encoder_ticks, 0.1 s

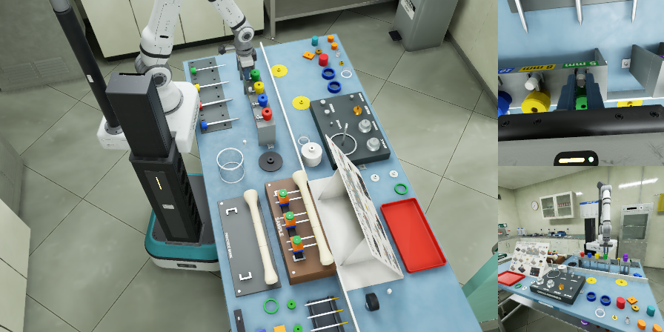R joints 60 20 136 0 24 12, 236 -311 149, 0 0 -100, 95 30 0, 12. Torso joints 614. Base. Camera -1108 -520 1466, 56 10 -82, 10 -99 -5
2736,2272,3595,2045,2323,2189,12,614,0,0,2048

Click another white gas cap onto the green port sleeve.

2735,2285,3596,2045,2309,2190,0,614,0,0,2048
